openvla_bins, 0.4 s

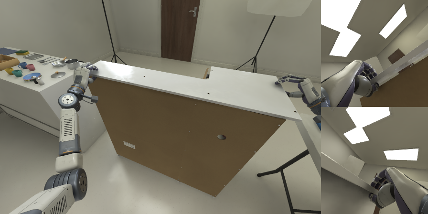R 558 -103 625, -53 -27 80, -9 -92 -37, 16, tips 13 28 123, 21 58 123, 4 60 123, -13 60 122, -28 62 109. L -347 -181 706, 13 -37 92, -3 93 37, 16, tips 13 -37 124, 21 -68 124, 4 -69 124, -12 -68 121, -27 -70 109. Base. Head 1 41. Camera 566, 0 -75 -66

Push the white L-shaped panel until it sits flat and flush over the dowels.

128 128 127 129 128 128 94 129 126 128 128 135 129 128 133 128 128 134 128 128 133 128 127 125 125 128 128 128 98 129 135 128 128 128 129 128 129 129 128 127 129 128 128 128 128 128 128 128 128
